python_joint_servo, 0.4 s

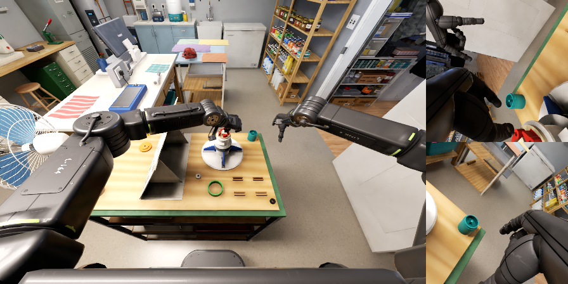R joints 85 61 -92 104 -123 59 -128, 575 -280 232, 0 0 -100, 100 0 0, 61, tips 13 -11 103, 12 89 104, 6 37 62, -8 34 56, -18 32 50. L joints 83 15 -95 79 76 -35 -27, 595 -89 214, 46 -3 -89, -3 100 -4, 15, tips 13 -20 105, 13 -59 105, 5 -37 62, -9 -34 56, -18 -33 50. Torso joints 850. Base. Head 0 49. Camera 133 -2 667, 66 0 -75, 0 -100 0
right.servo_j([1.478, 1.071, -1.607, 1.810, -2.144, 1.022, -2.229])
right.gripper.move(0.061)
right.move_thumb(0.013, -0.011, 0.103)
right.move_index(0.012, 0.089, 0.104)
right.move_middle(0.006, 0.037, 0.062)
right.move_ring(-0.008, 0.034, 0.056)
right.move_little(-0.018, 0.032, 0.050)
left.servo_j([1.446, 0.265, -1.664, 1.387, 1.324, -0.613, -0.477])
left.gripper.move(0.015)
left.move_thumb(0.013, -0.020, 0.105)
left.move_index(0.013, -0.059, 0.105)
left.move_middle(0.005, -0.037, 0.062)
left.move_ring(-0.009, -0.034, 0.056)
left.move_little(-0.018, -0.033, 0.050)
torso.move(0.850)
base.move(0.000, 0.000, 0.000)
head.move(-0.002, 0.848)

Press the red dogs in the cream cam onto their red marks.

right.move_ring(-0.008, 0.034, 0.055)
right.move_little(-0.018, 0.032, 0.049)
left.servo_j([1.466, 0.247, -1.673, 1.355, 1.351, -0.674, -0.476])
left.move_middle(0.005, -0.036, 0.061)
left.move_ring(-0.009, -0.034, 0.055)
head.move(0.000, 0.848)
